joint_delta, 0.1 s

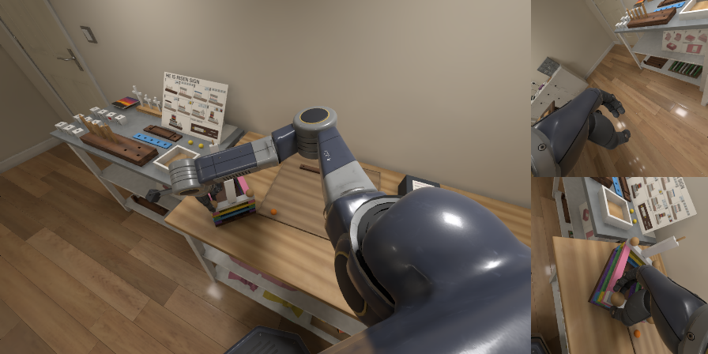R joints 24 88 -102 90 57 -85 86, 520 -118 121, -18 -12 -98, 94 -31 -13, 29, tips 14 25 124, 25 67 125, 7 70 127, -10 43 56, -22 42 51. L joints 88 55 -50 118 57 -101 12, 386 411 250, 0 0 -100, -99 -17 0, 32, tips 15 -23 124, 23 -70 125, 7 -70 125, -10 -40 66, -22 -39 59. Torso joints 614. Base. Head -34 46. Camera 100 -43 656, 57 -39 -72, -56 -83 0

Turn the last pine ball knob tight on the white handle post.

R585511489554504668256501t501499500i500501500m500500499r500498504l500499504 L500498498499498502498501t500500500m500500500r500500500l501500499 T501 B500500500
